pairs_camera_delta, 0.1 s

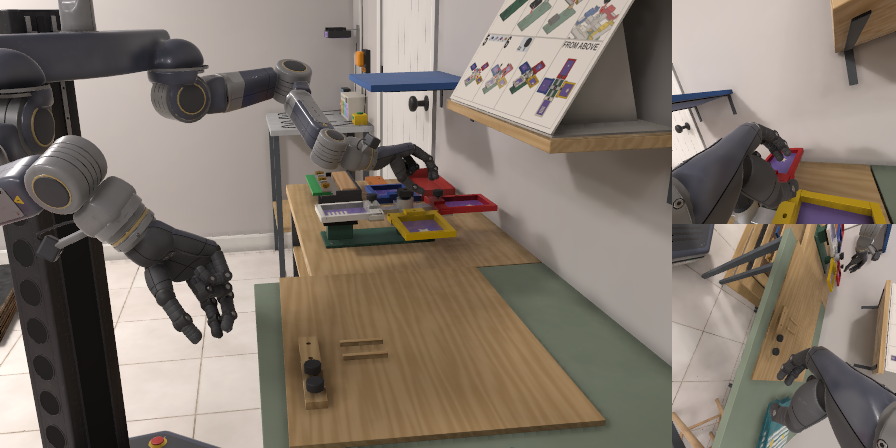R -155 124 783, 48 85 -20, 46 -5 89, 34, tips 15 23 124, 24 71 125, 6 71 125, -10 40 66, -22 39 60. L 200 -93 1458, 68 71 21, -59 69 -41, 33, tips 15 -23 124, 24 -71 125, 7 -71 125, -10 -41 66, -21 -39 60. Base. Camera 517, -2 -95 -31

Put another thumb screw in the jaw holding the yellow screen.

R: position x=+1 y=+5 z=-4 rotation rx=+0.4 ry=+0.0 rz=+0.1 grip=+1 thumb thumb_x=+0 thumb_y=+0 thumb_z=+0 index index_x=-1 index_y=+0 index_z=+0 middle middle_x=+0 middle_y=+1 middle_z=+0 ring ring_x=+0 ring_y=+0 ring_z=+0 little little_x=+0 little_y=+0 little_z=+0 | L: position x=+0 y=+2 z=-6 rotation rx=+0.4 ry=+0.0 rz=+0.1 grip=+1 thumb thumb_x=+0 thumb_y=-1 thumb_z=+0 index index_x=+0 index_y=+1 index_z=+0 middle middle_x=+0 middle_y=+0 middle_z=+0 ring ring_x=+0 ring_y=+0 ring_z=+0 little little_x=+0 little_y=+0 little_z=+0 | base forward=+18 left=-8 turn_left=-4.1
